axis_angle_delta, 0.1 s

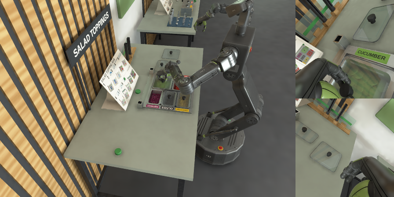R 380 -332 1092, 1 1 -100, 98 20 1, 44, tips 15 17 125, 24 76 125, 7 76 125, -10 40 66, -21 39 59. L 498 198 876, -1 -1 -100, -96 28 0, 22, tips 16 -28 124, 24 -64 126, 6 -66 125, -11 -43 56, -22 -41 51. Base. Camera -99 1500 2019, 37 -63 -68, -89 -46 -5

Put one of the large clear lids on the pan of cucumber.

right position: 3.9 1.6 -1.9; rotation: 0.01 0.01 1.00 6.0; gripper: 4.3; thumb: 0.0 0.0 0.0; index: 0.0 0.0 0.0; middle: 0.0 0.0 0.0; ring: 0.0 0.0 0.0; little: 0.0 -0.1 -0.1
left position: -0.1 0.1 0.1; rotation: 0.54 0.82 -0.20 0.1; gripper: 3.0; thumb: 0.0 0.6 0.0; index: 0.0 -0.4 0.0; middle: 0.0 -0.4 0.0; ring: 0.0 0.0 0.0; little: 0.0 0.0 0.0
base: 0.0 0.0 0.0
